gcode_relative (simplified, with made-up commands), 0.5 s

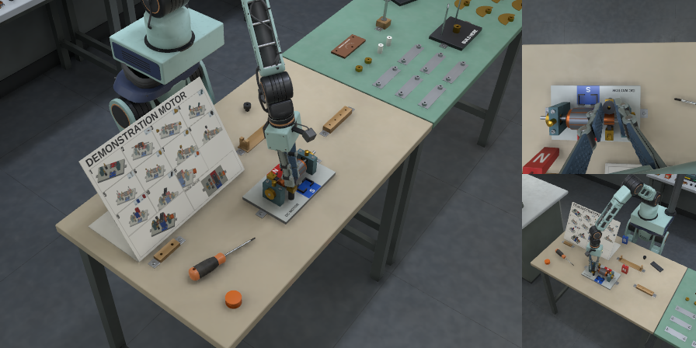R 570 -121 98, 16 4 -99, 26 -97 0, 23. Base. Camera 1245 -1118 1301, -44 56 -71, 79 62 0

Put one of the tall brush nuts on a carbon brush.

G91 G1 X0.0 Y0.0 Z0.0 A0.0 B0.0 C0.0 S38.1
